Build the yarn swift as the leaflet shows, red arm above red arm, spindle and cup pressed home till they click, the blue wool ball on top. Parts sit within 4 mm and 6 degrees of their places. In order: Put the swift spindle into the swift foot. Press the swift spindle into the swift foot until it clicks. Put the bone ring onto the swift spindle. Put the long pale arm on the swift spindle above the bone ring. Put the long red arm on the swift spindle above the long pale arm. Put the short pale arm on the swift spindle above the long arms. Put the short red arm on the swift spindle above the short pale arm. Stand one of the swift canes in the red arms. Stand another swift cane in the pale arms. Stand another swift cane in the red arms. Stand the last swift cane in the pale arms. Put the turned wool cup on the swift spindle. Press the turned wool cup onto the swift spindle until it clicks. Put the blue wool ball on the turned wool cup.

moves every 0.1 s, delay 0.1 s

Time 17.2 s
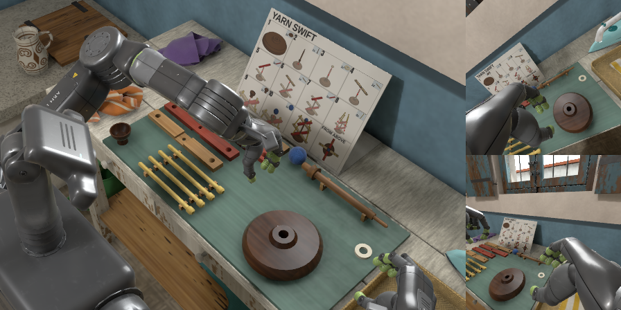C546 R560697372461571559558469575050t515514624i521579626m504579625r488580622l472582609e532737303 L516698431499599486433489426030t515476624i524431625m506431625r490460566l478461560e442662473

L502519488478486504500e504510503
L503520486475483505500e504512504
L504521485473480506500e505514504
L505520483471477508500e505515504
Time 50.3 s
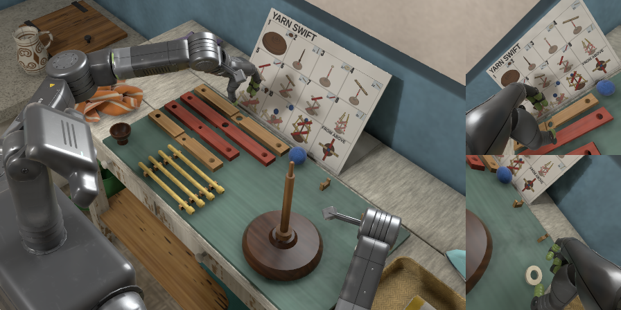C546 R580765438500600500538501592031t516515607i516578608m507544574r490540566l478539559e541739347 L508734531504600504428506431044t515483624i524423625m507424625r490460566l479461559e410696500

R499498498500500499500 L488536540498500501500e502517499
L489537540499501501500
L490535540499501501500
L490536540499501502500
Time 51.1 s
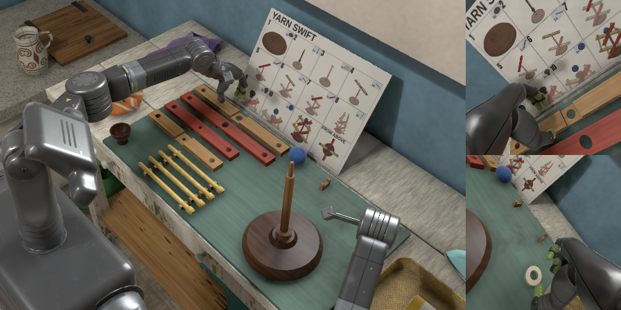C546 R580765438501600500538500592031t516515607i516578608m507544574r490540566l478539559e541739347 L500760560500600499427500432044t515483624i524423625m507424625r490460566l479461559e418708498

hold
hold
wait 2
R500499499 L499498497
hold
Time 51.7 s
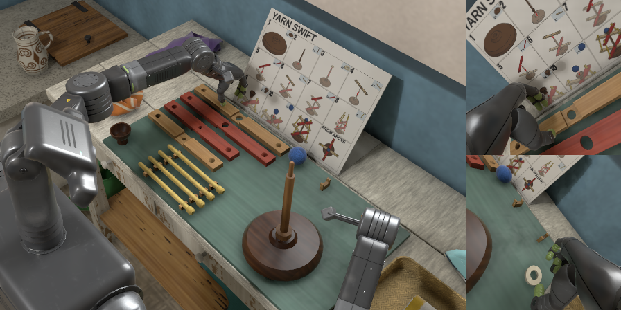C546 R580765438500600500538500592031t516515607i516578608m507544574r490540566l478539559e541739347 L500760560500600500427500432044t515483624i524423625m507424625r490460566l479461559e418708497

hold
hold
R499509499 L500498499
R499518499
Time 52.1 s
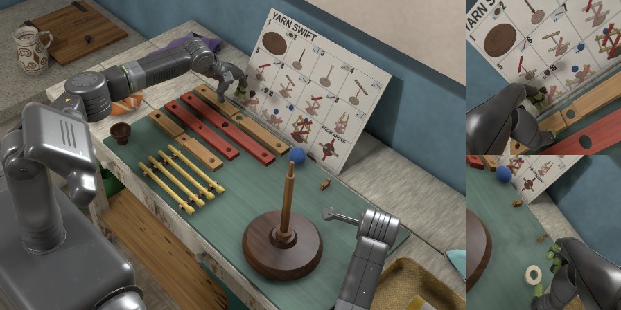C546 R580765437500600500538500592031t516515607i516578608m507544574r490540566l478539559e541739347 L500760559500600500427500432044t515483624i524423625m507424625r490460566l479461559e418708498

R499519499
R499512499
R499508500
R499509500
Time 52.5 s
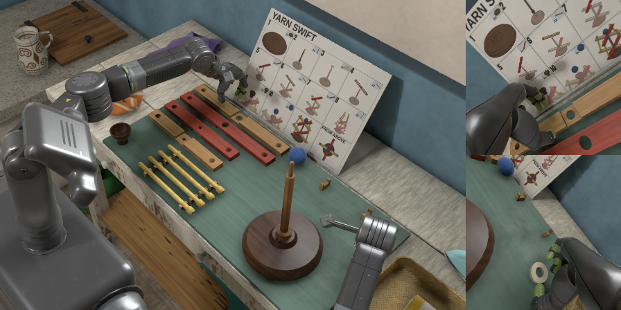C546 R580772437500600500538500592031t516515607i516578608m507544574r490540566l478539559e539742346 L500760559500600500427500432044t515483624i524423625m507424625r490460566l479461559e418708498

R499509499
R499508499
R500504499
hold
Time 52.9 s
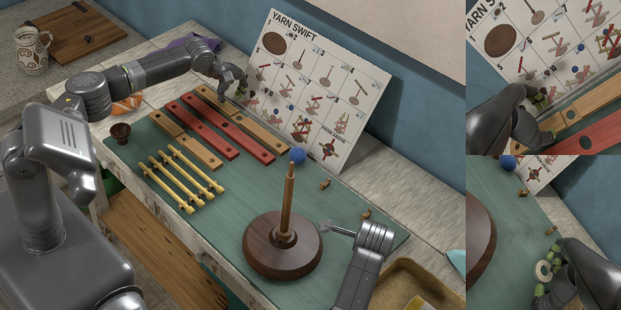C546 R580776437501600500538500592031t516515607i516578608m507544574r490540566l478539559e538743346 L500760559500600500427500432044t515483624i524423625m507424625r490460566l479461559e418708498

hold
Rt500503499i500497500
Rt500505499i500495500
hold
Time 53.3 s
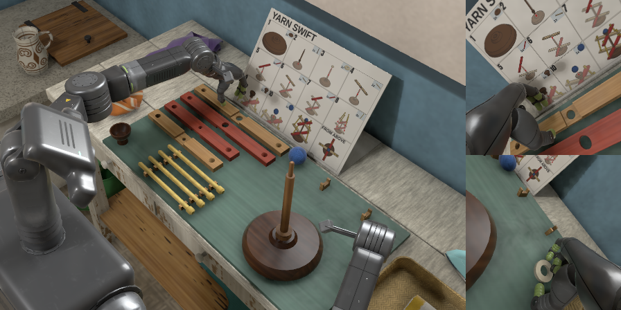C546 R580776437501600500538500592029t516517607i516577607m507544574r490540566l478539559e538743346 L500760559500600500427500432044t515483624i524423625m507424625r490460566l479461559e418708497

Rt501505500i501495500
Ri501495500
Rt501501500i500498500
Rm500500499
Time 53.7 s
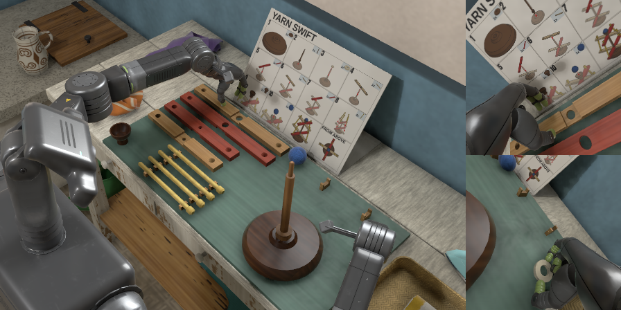C546 R580776438501600500538500592022t516521607i517573607m507544574r490540566l478539559e538743346 L500760559500600500427500432044t515483624i524423625m507424625r490460566l479461559e418708498

Rt499502499i500497499m500500497r500500497l501501498
hold
Rt500504499i501496499m500500497r500500497l501501497
Rm500500497r500500497
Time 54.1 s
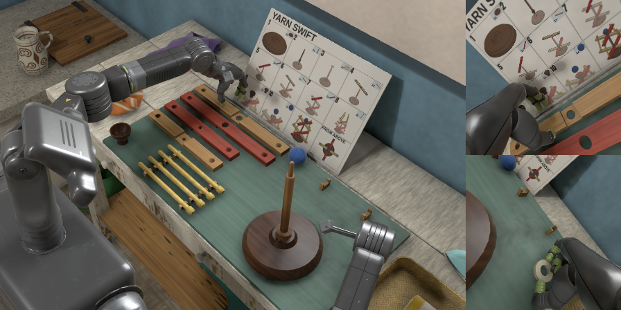C546 R580776437501600500538500592022t516521606i517572607m507544571r490540563l479540557e538743346 L500760559500600500427500432044t515483624i524423625m507424625r490460566l479461559e418708498

Rm500500497r500500497l500500498
Ri500496500m500500497r500500497l500500498
Rm500500497r500500497l500500498 L499499499
R499497499
R499493499m500500497r500501498l500501498
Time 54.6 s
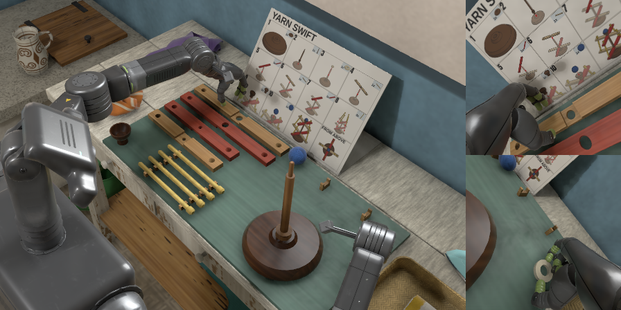C546 R580776437501600500538500592022t517522606i517572607m507544567r490540560l479540554e538743346 L500760559500600500427500432044t515483624i524423625m507424625r490460566l479461559e418708498

R499486500
R499479500
R497470500m500501500r500501499
R494462500500501501500
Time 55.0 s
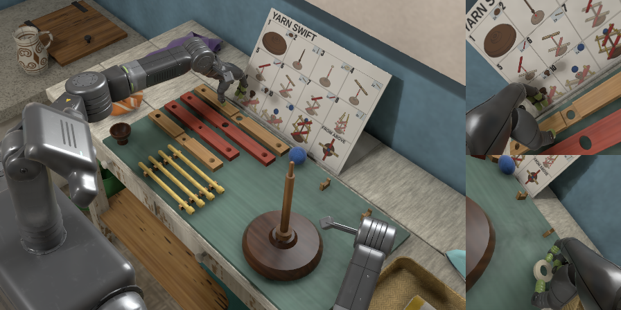C546 R580772437500600500538500592022t517522606i517572608m507544564r490541558l478541552e539742346 L500760559500600500427500432044t515483624i524423625m507424625r490460566l479461559e418708498

R488453500
R481448501500502501500
R477446501
R474445502501503501500
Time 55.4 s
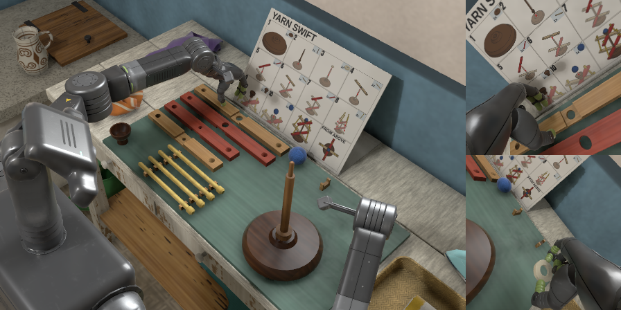C546 R576755438500600500540500592022t517522606i517572608m507545565r490542557l478541552e542736348 L500760559500600500427500432044t515483624i524423625m507424625r490460566l479461559e418708498

R474444502
R474445502500503501500
R475445502
R475446502500502501500
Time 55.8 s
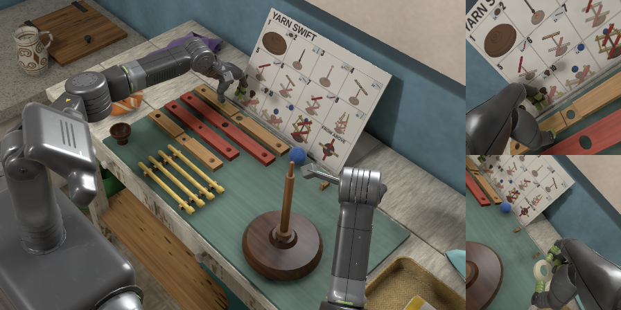C546 R565732439499600501543500590022t517522606i517572608m507545565r490542557l478541552e545729353 L500760559500600500427500432044t515483624i524423625m507424625r490460566l479461559e418708498

R475445501500503501500e506468520
R474445501500503501500e508458512
R470448501500503501500e508452506
R465454502501503501500e505451503
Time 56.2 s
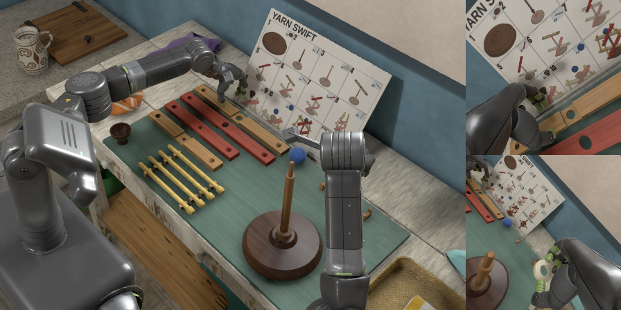C546 R555711439498600501546500589022t517522606i517572608m507545565r490542557l478541552e547715360 L500760559500600500427500432044t515483624i524423625m507424625r490460566l479461559e418708498

R456469503501504501500e502458502
R448487503501506502500e501466498
R454499503501505502500e500477499
R476501501e500489499
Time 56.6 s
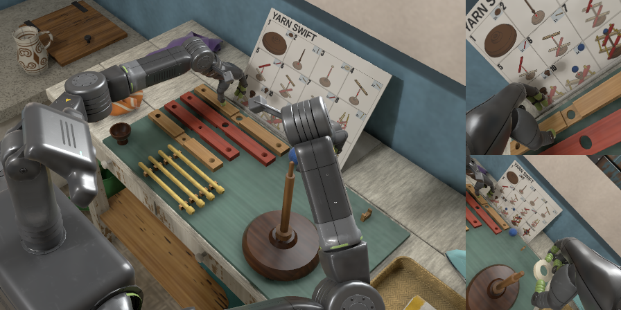C546 R538698441497600502552500585022t517522606i517572608m507545565r490542557l478541552e549698360 L500760559500600500427500432044t515483624i524423625m507424625r490460566l479461559e418708498

Re500498500
hold
hold
hold
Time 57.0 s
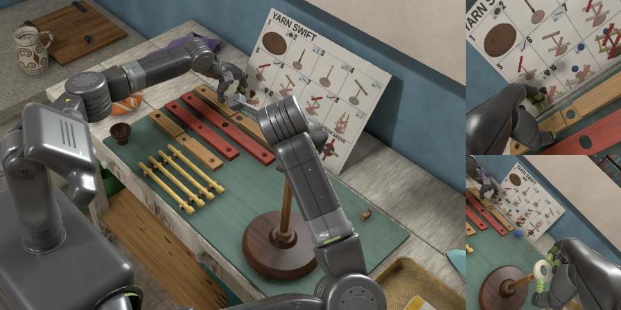C546 R532699441496600503554500584022t517522606i517572608m507545565r490542557l478541552e549695360 L500760559500600500427500432044t515483624i524423625m507424625r490460566l479461559e418708498

hold
hold
R499499498
hold
Rt499502500i501495499r499501500
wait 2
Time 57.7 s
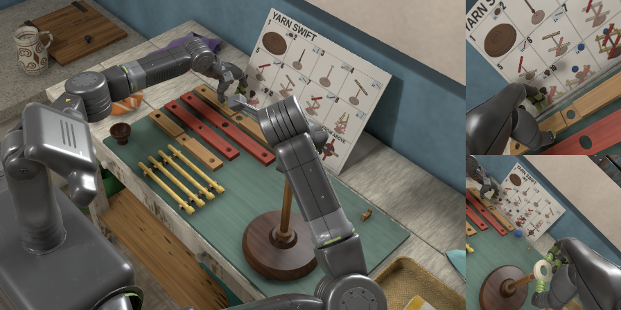C546 R532698441496600503554500584022t517522606i517572608m507545565r490542557l478541552e549695360 L500760559500600500427500432044t515483624i524423625m507424625r490460566l479461559e418708498

R501508499
R503518499
R502527498
R501530498
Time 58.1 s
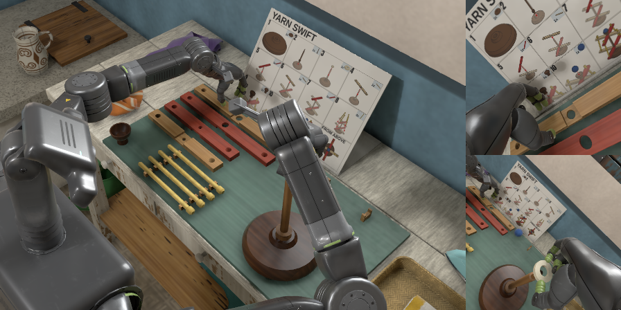C546 R532702441496600503554500584022t516521607i517571608m507545565r490542557l478541552e549697359 L500760559500600500427500432044t515483624i524423625m507424625r490460566l479461559e418708498

R499528499
R500523499500500501500
R500518499503500505500
R500515499506500509500
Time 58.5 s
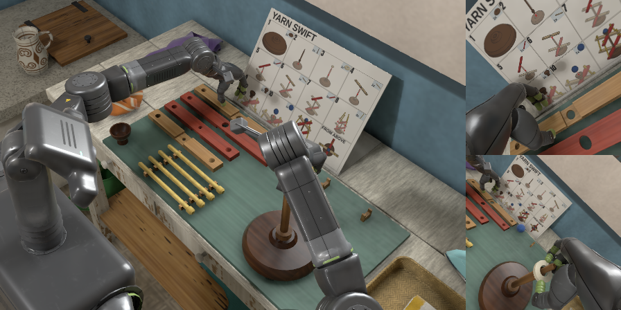C546 R533713441495600503554500584022t516521607i517571608m507545565r490542557l478541552e550704356 L500760559500600500427500432044t515483624i524423625m507424625r490460566l479461559e418708498

R500515498509500513500
R500516498510500515500
R501521498510500515500
R500528499509500513500
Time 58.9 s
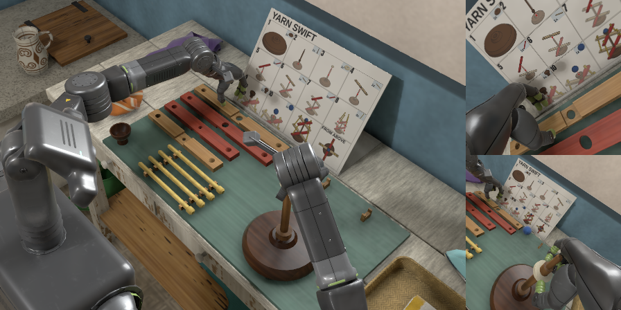C546 R532720441479597513554500584022t516521607i517571608m507545565r490542557l478541552e550713348 L500760559500600500427500432044t515483624i524423625m507424625r490460566l479461559e418708498

R500538499505500508500
R500545499502500504500
R500548499e493520484
R500548499
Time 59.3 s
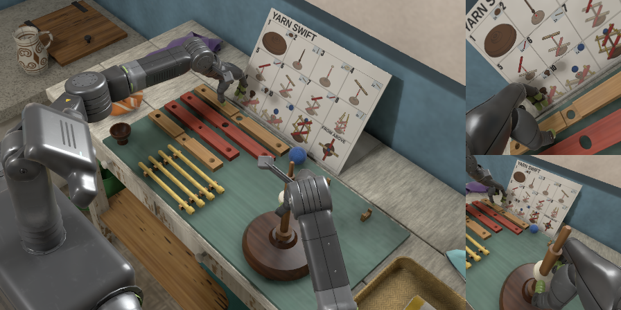C546 R532734441467592520553501585022t516521607i517571608m507545565r490542557l478541552e547724340 L500760559500600500427500432044t515483624i524423625m507424625r490460566l479461559e418708498

R499545498
R499542498
R500531499
R500521499
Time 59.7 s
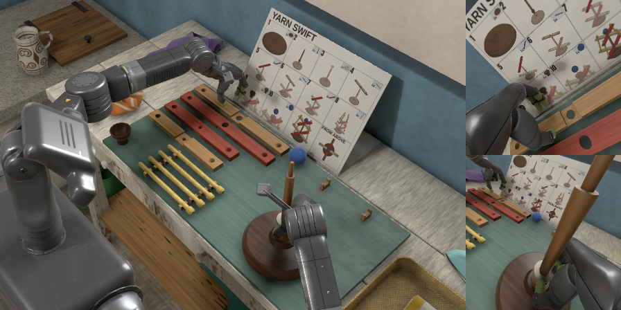C546 R532753441467592520553501585022t516521607i517571608m507545565r490542557l478541552e544731335 L500760559500600500427500432044t515483624i524423625m507424625r490460566l479461559e418708498

R500510499
hold
hold
hold
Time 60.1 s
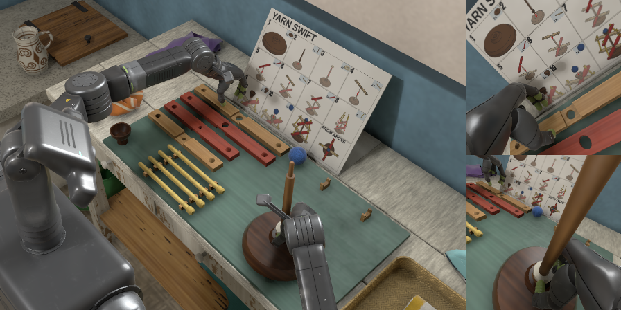C546 R532759441467592520553501585022t516521607i517571608m507545565r490542557l478541552e543734334 L500760559500600500427500432044t515483624i524423625m507424625r490460566l479461559e418708498

hold
Rt500502499i500498499
Rt500501500i500499500
Rt500499500i500501500
Rt500498500i500502500
Rt499497500i500502500
Rt499497500i500503500
Rt499493503i499507503m500499503r500499502l500499502
Rt499495503m500499505r500498504l501498503
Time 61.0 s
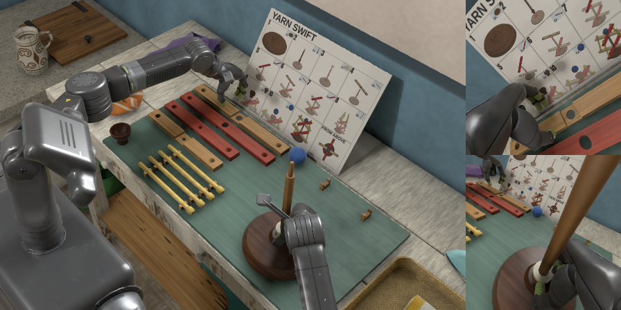C546 R532759441467592520553501585027t515518607i517574608m507545565r490542557l478541552e543734334 L500760559500600500427500432044t515483624i524423625m507424625r490460566l479461559e418708498

Rt500497502i499504502m500500506r501498504l500499502
Ri499501500m500500506r501498504l501498503
Rr500499503l501499503
Rm500499503l501499503
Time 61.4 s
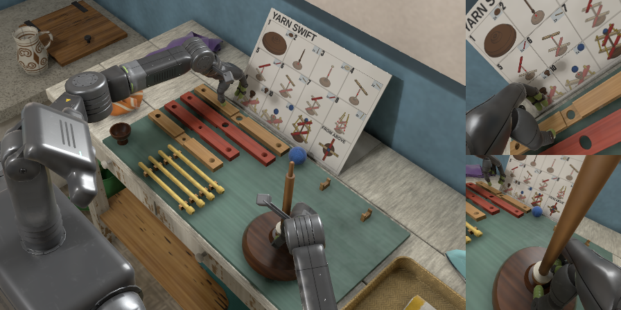C546 R532759441467592520553501585034t515513610i516580611m507544571r490540562l478539555e543734334 L500760559500600500427500432044t515483624i524423625m507424625r490460566l479461559e418708498

Rr500500502
Rl500500502
Rr500501502
R501498498 L499500499
R510492494l500501501 L499507499
R521484488 L499515499
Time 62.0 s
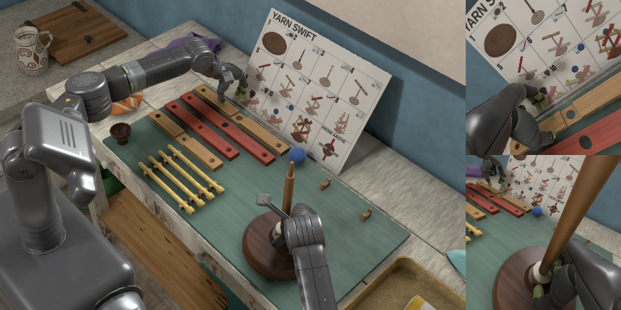C546 R532759441467592520553501585034t515513610i515580610m507543574r490540566l479538559e543734334 L500760559500600500427500432044t515483624i524423625m507424625r490460566l479461559e418708498

R531477483 L500517499
R536473479 L500514499
R538469474501500500500 L500509499
R537466469503501500500 L499509499
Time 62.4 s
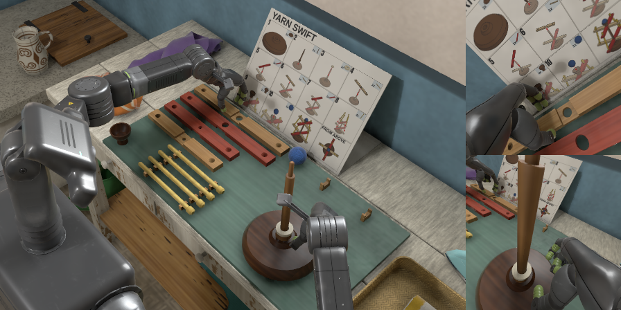C546 R543751435467592520553501585034t515513610i515580610m507543574r490540566l479539560e545728328 L500766559500600500427500432044t515483624i524423625m507424625r490460566l479461559e419711497

R526464463505501501500 L499508498
R514463457508500501500 L499508498t500497500i500503500m500503500
R507462452510500502500 L499505499t500495500i500505500m500505500
R504462451510501502500
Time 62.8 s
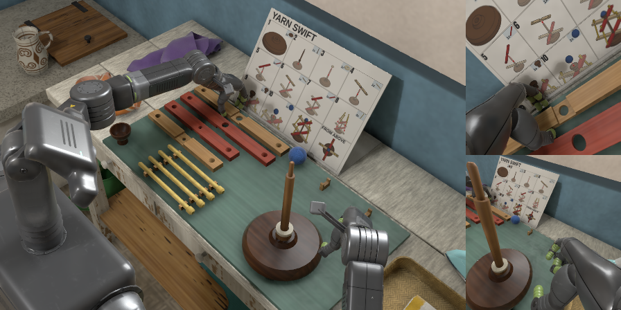C546 R555737421466590527554495584034t515513610i515580610m507543574r490540566l479539560e544721314 L500770559500600500427500432043t515482624i524424625m507424625r490460566l479461559e419713496

R504462451510501502500 Lt500501500i500505500m500505500
R503463452510500502500 Lt500502500i500505500m500505500
R503463452510500503500 Li500505500m500505500
R503462453510500503500e462443456 Li500505500m500499500
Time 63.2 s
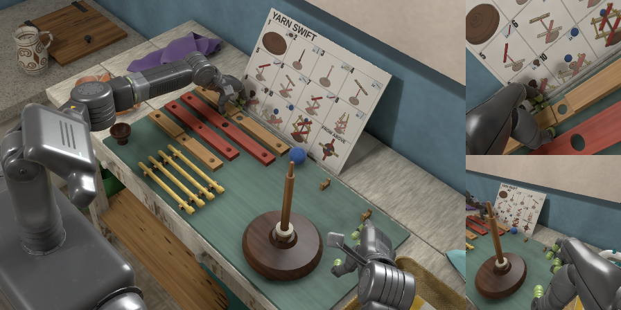C546 R557722402464584540555485582034t515513610i515580610m507543574r490540566l479539560e535707292 L500771559500600500427500432035t515481624i524430625m507430625r490460566l479461559e420714496

R503461453510501502500e460449465 Lt500495499i500502499m500502499
R504460452511501502500e460463471 Lt501483497i499506498m499506498r500499498l500500498
R504461451511501503500e464478477 Lt502473494i498511497m499512496r500500497
R503464454510500503500e472495482 Lt503472492i498513496m499513495l500500497
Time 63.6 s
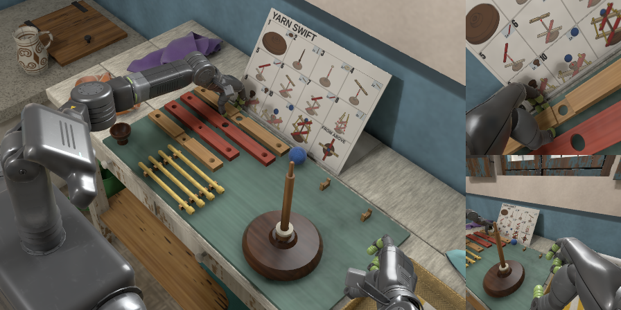C546 R559706383463577552557475578034t515513610i515580610m507543574r490540566l479539560e519687276 L500771559500600500427500432033t515480624i524432625m506432625r490460566l479461559e420714496

R501477471506499502500e486505490 Lt503472492i498515496m500514495r500500497
R499491490e497505497 Lr500500497l501499497
Re501502500 Lr500500497
Lr500500497l501499498
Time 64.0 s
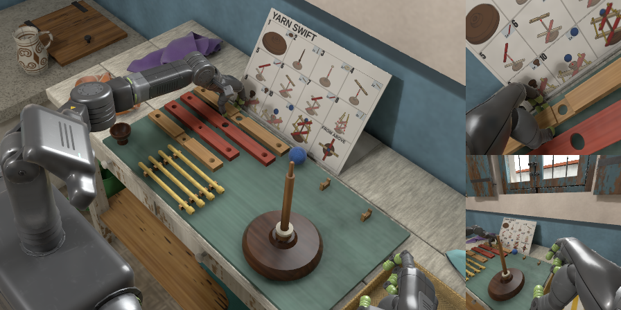C546 R561697371461571559558469575034t515513610i515580610m507543574r490540566l479539560e511686271 L500771559500600500427500432030t515478624i523433625m507433625r490460562l479461556e420714496

R498499501500500500500 Lt503471491r500500497l500500498
hold
Lr500499498l500500498
hold
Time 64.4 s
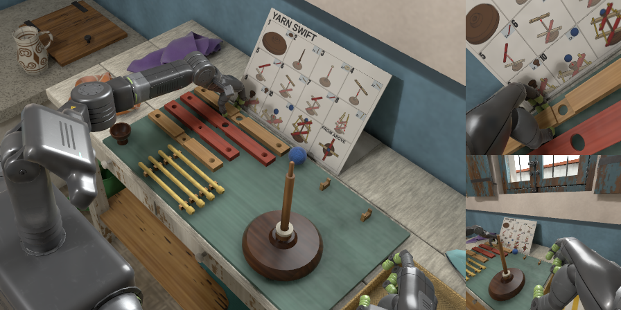C546 R560697371461571559558469575034t515513610i515580610m507543574r490540566l479539560e511686271 L500771559500600500427500432030t515478624i523433625m507433625r491460558l479460553e420714496

hold
R498499501 L498499501r499499499l500499499
hold
R498499501
Lr500499499l500499499
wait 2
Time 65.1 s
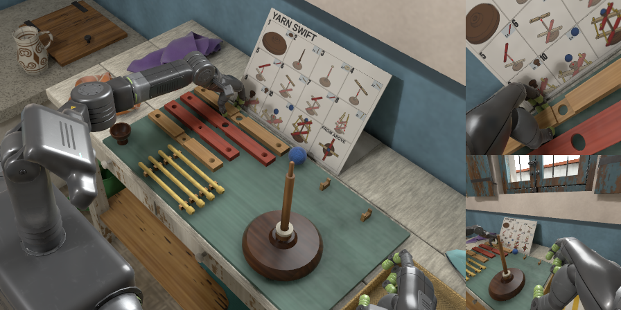C546 R560697371461571559558469575034t515513610i515580610m507543574r490540566l479539560e512686271 L500771559500600500427500432030t515478624i523433625m507433625r490458556l478459551e420714496

L499487500
L498473500
R498498500 L498462500e493480506
L496459499
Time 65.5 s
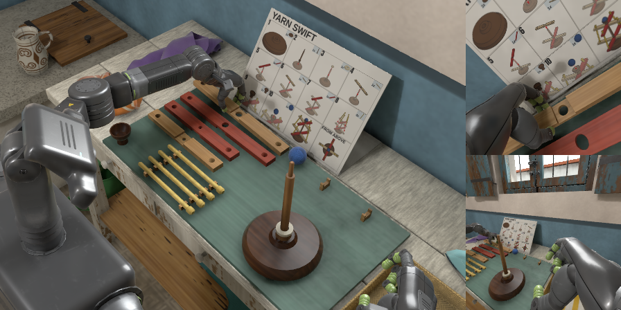C546 R560697372461571559558469575034t515513610i515580610m507543574r490540566l479539560e512686271 L500765559500600500427500432030t515478624i523433625m507433625r490458556l478458550e419712497

L493454498
L489450496
L485445495
L483444494
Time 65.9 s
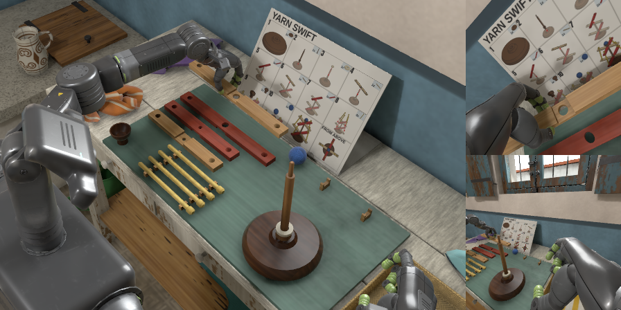C546 R560697371461571559558469575034t515513610i515580610m507543574r490540566l479539560e512686271 L497746558500600500427500432030t515478624i523433625m507433625r490458556l478458550e414703499

L483444494e484474503
L483445494t502472492r500499500e485473501
L483444494
L483445493
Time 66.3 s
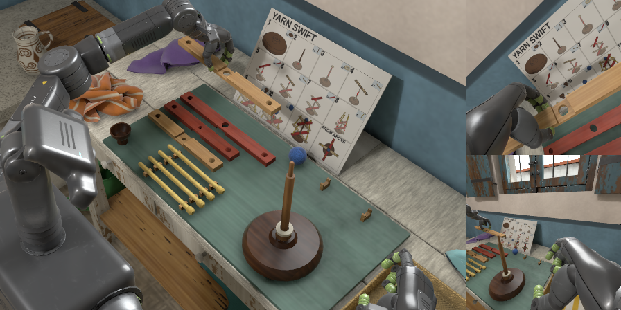C546 R560697371461571559558469575034t515513610i515580610m507543574r490540566l479539560e512686271 L490724556500600500427500432030t515478624i523433625m507433625r490458556l478458550e407693501

L483445493
L483443493
L484444490500501500500
L488446485500503500500e499472494
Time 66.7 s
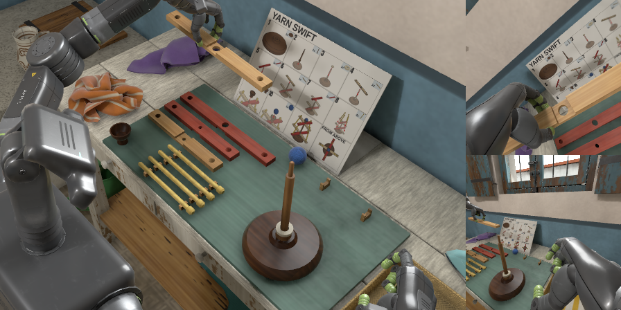C546 R560697371461571559558469575034t515513610i515580610m507543574r490540566l479539560e512686271 L484702553500600500427500432030t515478624i523433625m507433625r490457556l478458550e404684500

L497456474499506500500
L507466463499509500500
L517481454499512500500
L522493451499513500500
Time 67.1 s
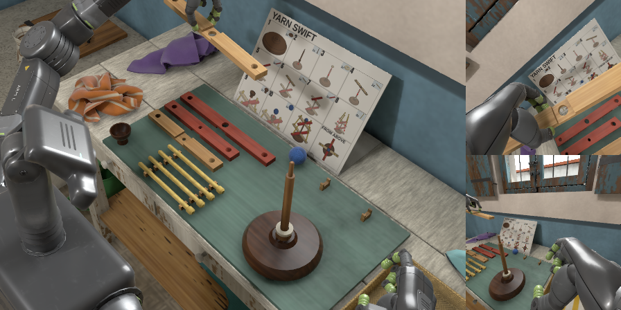C546 R560697371461571559558469575034t515513610i515580610m507543574r490540566l479539560e512686271 L485686541501600500421500439030t515478624i523433625m507433625r490457556l478458550e403675498

L525501450498514500500
L526503450498514500500
L526504451498513500500e511501497
L525503451498513499500e513499497
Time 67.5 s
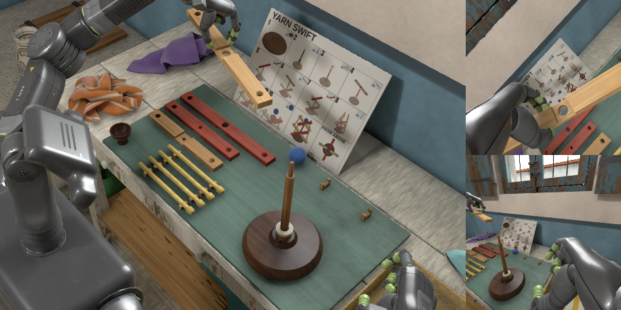C546 R560697371461571559558469575034t515513610i515580610m507543574r490540566l479539560e512686271 L495686521500600498410499456030t515478624i523433625m507433625r490457556l478458550e406676498

L525503451498514499500e515499496
L525503451498514499500e518500495
L526505451498514500500e522504494
L526503452499513499500e524503493
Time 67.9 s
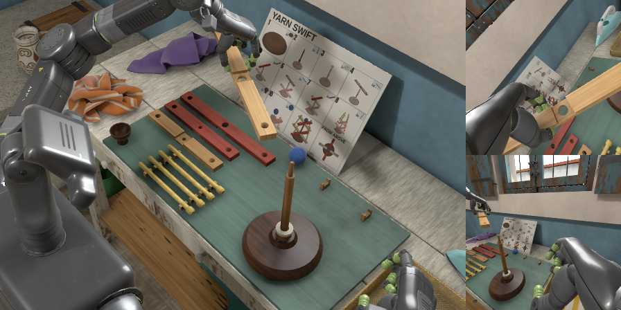C546 R560697371461571559558469575034t515513610i515580610m507543574r490540566l479539560e512686271 L506688501500600496404499473030t515478624i523433625m507433625r490457556l478458550e413676496

Re500496500 L526502450499514499500e526500491
L525505450498514500500e526502489
L526504450498514500500e528502487
L526503451498513499500e530500484
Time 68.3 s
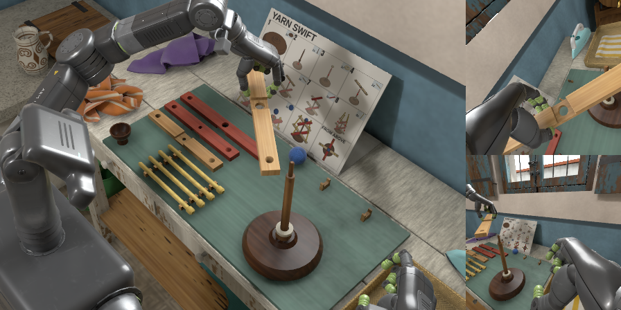C546 R560697371461571559558469575034t515513610i515580610m507543574r490540566l479539560e512685271 L518690480499600495400499493030t515478624i523433625m507433625r490457556l478458550e423676493

L526503450499513499500e531500483
L525504451499513499500e532500481
L525502451498514499500
L524503454498513499500
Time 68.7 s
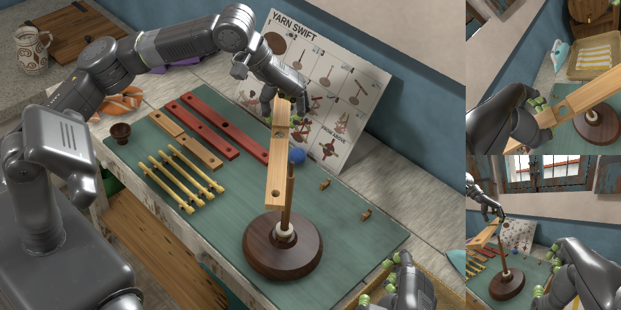C546 R560697371461571559558469575034t515513610i515580610m507543574r490540566l479539560e512686271 L529692460499600493401500512030t515478624i523433625m507433625r490457556l478458550e436676486

L515501471499508500500
L505500489
hold
hold
